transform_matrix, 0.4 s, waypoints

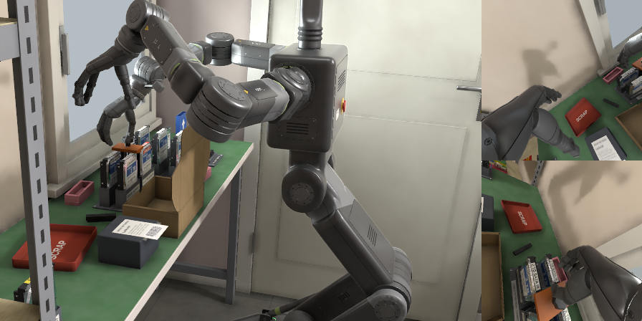R 524 104 949, 0 0 -100, 65 76 0, 37, tips 17 24 123, 21 76 125, 4 77 125, -13 76 122, -28 79 110. L 398 383 1137, 0 0 -100, -100 -7 0, 96, tips 15 12 123, 21 -106 124, 4 -106 125, -13 -107 122, -28 -104 102. Base. Camera -246 1502 1452, 26 -91 -33, -96 -29 5
right matrix: -0.757 0.654 0.000 0.524 0.654 0.757 0.001 0.104 0.001 0.001 -1.000 0.949; gripper: 0.037; thumb: 0.017 0.024 0.123; index: 0.021 0.076 0.125; middle: 0.004 0.077 0.125; ring: -0.013 0.076 0.122; little: -0.028 0.079 0.110
left matrix: 0.069 -0.998 0.000 0.398 -0.998 -0.069 -0.003 0.383 0.003 0.000 -1.000 1.137; gripper: 0.096; thumb: 0.015 0.012 0.123; index: 0.021 -0.106 0.124; middle: 0.004 -0.106 0.125; ring: -0.013 -0.107 0.122; little: -0.028 -0.104 0.102
base: 0.000 0.000 0.000

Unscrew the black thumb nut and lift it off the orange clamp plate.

right matrix: -0.754 0.657 -0.003 0.533 0.657 0.754 0.000 0.071 0.002 -0.002 -1.000 0.948; gripper: 0.047; thumb: 0.017 0.014 0.124; index: 0.022 0.076 0.125
left matrix: 0.069 -0.998 -0.001 0.398 -0.998 -0.069 -0.003 0.381 0.002 0.001 -1.000 1.137
base: 0.000 0.000 -0.001
